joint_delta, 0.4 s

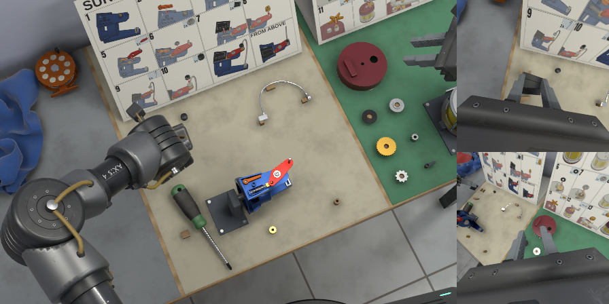R joints 112 67 -123 112 -31 4 -89, 569 -332 213, 50 50 -71, 71 -71 0, 30. L joints 97 20 -122 97 -53 -26 -14, 630 175 79, 50 1 -87, 3 -100 0, 33. Torso joints 737. Base. Camera 152 192 1372, 29 -10 -95, -36 -93 -1

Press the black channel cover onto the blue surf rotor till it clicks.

R501500500500499500501500 L572433532639378509713468 B500500500
